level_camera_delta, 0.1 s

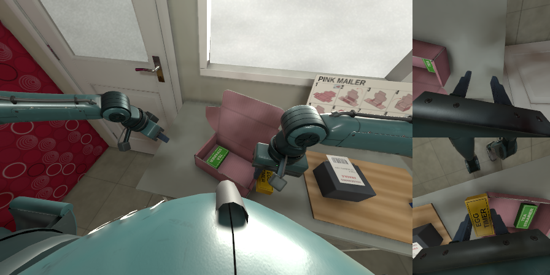R 175 385 183, 0 100 0, -96 0 27, 40. L -176 399 357, 24 91 34, -82 0 58, 44. Base. Head 7 49. Camera 533, 0 75 66, 100 0 0

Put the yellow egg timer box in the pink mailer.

R453505521500514500499 L500500500500500500500 E501500
